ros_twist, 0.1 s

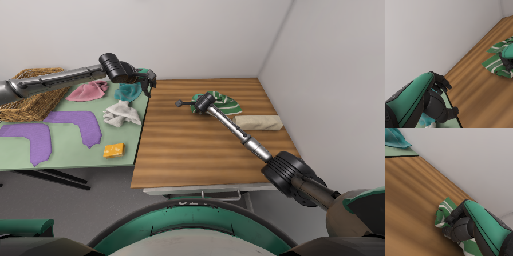R 587 -29 828, 15 1 -99, 99 3 15, 0, tips 16 36 125, 20 52 126, 4 51 126, -13 47 122, -27 49 110. L 584 190 961, 14 -3 -99, -97 18 -14, 46, tips 15 -16 124, 21 -77 126, 4 -77 125, -12 -78 121, -27 -79 109. Base. Head 0 52. Camera 103 0 1349, 57 0 -82, 0 -100 0

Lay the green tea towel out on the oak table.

right_twist: {linear: {x: -0.008, y: 0.014, z: -0.001}, angular: {x: 0.00, y: 0.00, z: 0.04}}
right_gripper: {position: 0.000}
right_thumb: {thumb_x: 0.000, thumb_y: 0.000, thumb_z: 0.000}
right_index: {index_x: 0.000, index_y: 0.000, index_z: 0.000}
right_middle: {middle_x: 0.000, middle_y: 0.000, middle_z: 0.000}
right_ring: {ring_x: 0.000, ring_y: 0.000, ring_z: 0.000}
right_little: {little_x: 0.000, little_y: 0.000, little_z: 0.000}
left_twist: {linear: {x: 0.000, y: 0.000, z: 0.000}, angular: {x: 0.00, y: 0.00, z: 0.00}}
left_gripper: {position: 0.046}
left_thumb: {thumb_x: 0.000, thumb_y: 0.000, thumb_z: 0.000}
left_index: {index_x: 0.000, index_y: 0.000, index_z: 0.000}
left_middle: {middle_x: 0.000, middle_y: 0.000, middle_z: 0.000}
left_ring: {ring_x: 0.000, ring_y: 0.000, ring_z: 0.000}
left_little: {little_x: 0.000, little_y: 0.000, little_z: 0.000}
cmd_vel: {linear: {x: 0.000, y: 0.000}, angular: {z: 0.00}}
head: {pan: 0.00, tilt: 0.00}
